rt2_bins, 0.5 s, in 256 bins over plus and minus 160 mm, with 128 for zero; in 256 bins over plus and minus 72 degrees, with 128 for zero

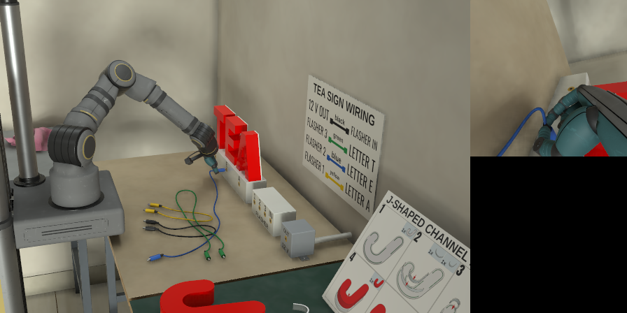R 538 236 36, 41 -5 -91, 12 99 0, 0, tips 15 30 90, 16 45 92, 5 37 56. Base. Camera -18 -1535 839, 31 88 -37, 95 -32 2

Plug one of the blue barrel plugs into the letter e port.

0 128 128 128 128 128 128 254 128 129 127 128 127 128 128 128 128 128 128 128
